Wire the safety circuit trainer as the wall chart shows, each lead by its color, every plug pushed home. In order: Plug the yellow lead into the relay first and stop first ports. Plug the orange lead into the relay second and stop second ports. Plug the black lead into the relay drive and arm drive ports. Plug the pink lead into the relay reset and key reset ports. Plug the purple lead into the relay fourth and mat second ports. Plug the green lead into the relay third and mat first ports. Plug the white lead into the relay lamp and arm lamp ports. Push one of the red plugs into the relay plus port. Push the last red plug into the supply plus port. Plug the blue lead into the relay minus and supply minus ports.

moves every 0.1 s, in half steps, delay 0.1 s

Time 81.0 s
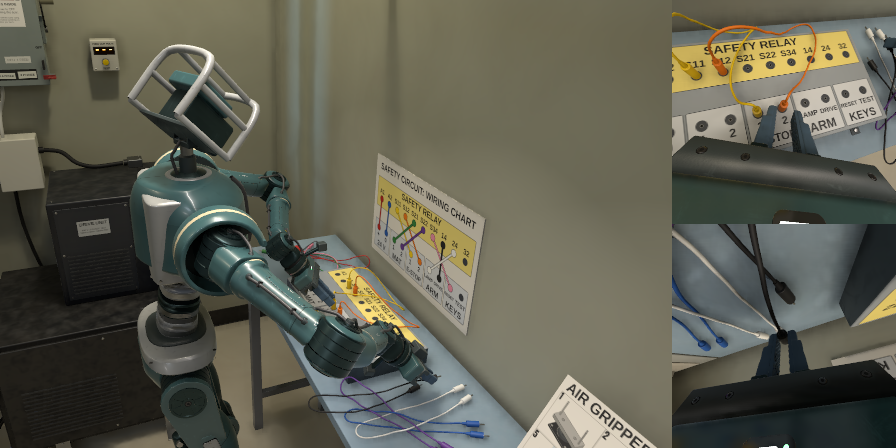C525 R566718510565571526472491596012e505642436 L505704571566575498497500400021e458651646

R490398488520518503500 L490406490501494506514e525446494
R488392488521520506500 L500408476501496506500
R488390488521522506500 L509412461501496506500
R488394486521522506500 L512416451499496506500
R488394486523522506500 L516418444499496506500e547452441
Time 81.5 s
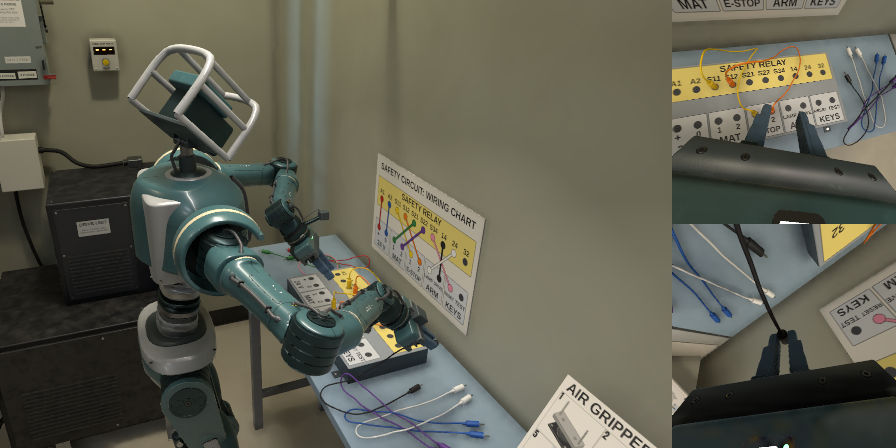C525 R563689506567569527491472596012e496633427 L504680565562579501501500400035e465638642

R488390486523522506500 L518422442499494506500
R488390486523522506500 L517428446501496506500
R488392488523520506500 L513446460499498504500
R488392488525520506500 L508466475500498502500
R488392488525522506500 L504484489
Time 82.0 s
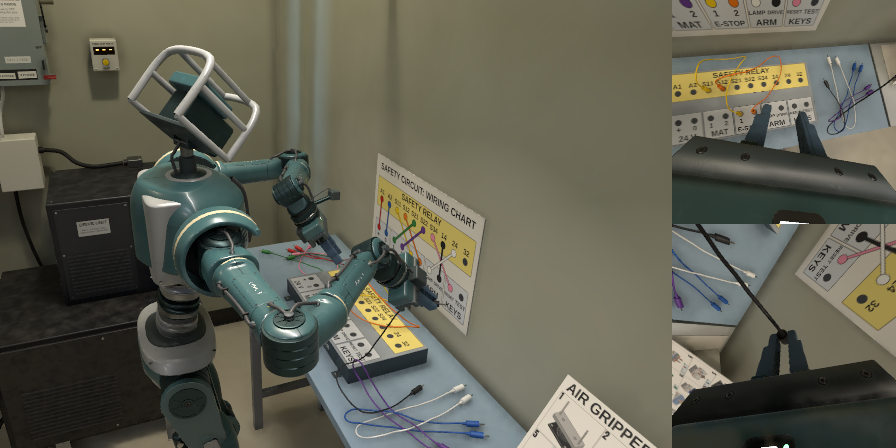C525 R560660503568567528511452587012e488628421 L508662552558582502504500400035e476627626

R488392486523522506500 L501496496
R488392488523522506500
R490392488525522506500 L500500500
R488392488525520506500e511482508
R488392488525520506500e516476511
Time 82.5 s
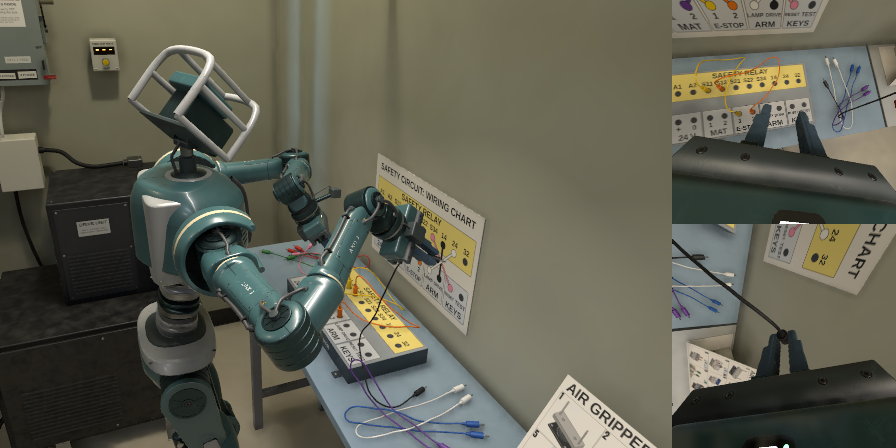C525 R556630499571565529531435569012e487625421 L509660551558582503505500400035e476626624

R488392488525520506500e523472518
R488394488523520506500
R488394488523520506500
R488392488525520506500
R488392488527520507500
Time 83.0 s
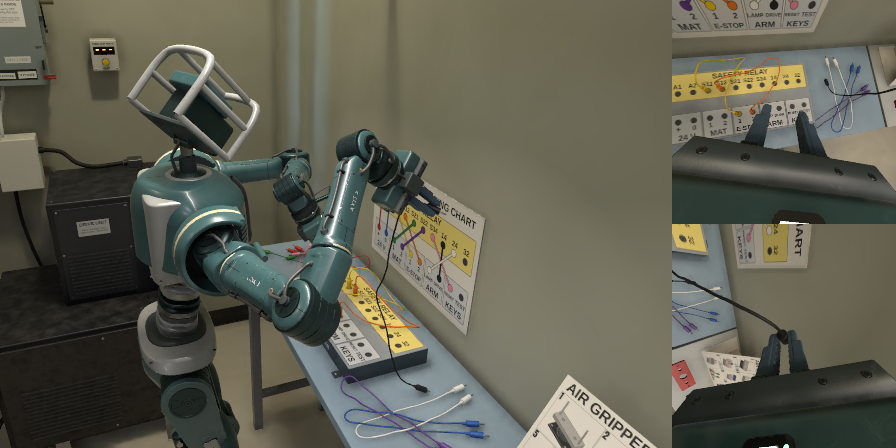C525 R553601496572562531546424545012e493618425 L509660551558582503505500400035e476626624

R488390488527522507500
R486392487525520506500e522444536
R486392487525520506500e516440537
R486392487525520506500e511436541
R488394490525518506500e505434541
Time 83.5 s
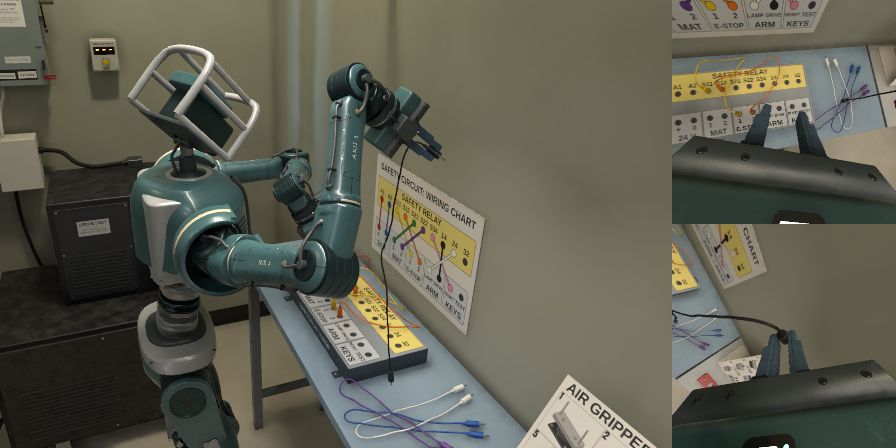C525 R549571492574559532558420516012e500604435 L509660551558582503505500400035e476626624

R490396490525518506500e490428535
R490402490523518506500e475426528
R488414490520516503500e473436526
R491430492516512501500
R497452495512510502500
